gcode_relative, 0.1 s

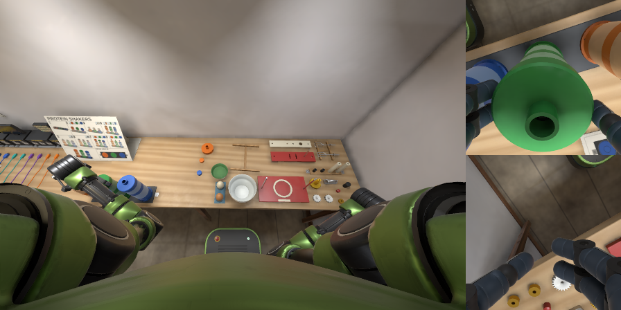R 193 -519 165, 1 0 -100, 48 88 1, 16, tips 0 -17 145, 12 16 147, -12 16 147. L 367 647 201, 0 0 -100, 41 91 0, 76, tips 0 47 145, 12 -46 146, -12 -46 147. Base. Camera 99 0 924, 51 0 -86, 0 -100 0

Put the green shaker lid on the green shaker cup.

T2 G91 G1 X0.4 Y-0.3 Z-0.1 A-0.1 B0.1 C0.5 S62.4
T2 M100 (thumb) 0.0 7.0 0.5
T2 M100 (index) 0.0 -6.5 0.5
T2 M100 (middle) 0.0 -6.0 0.5
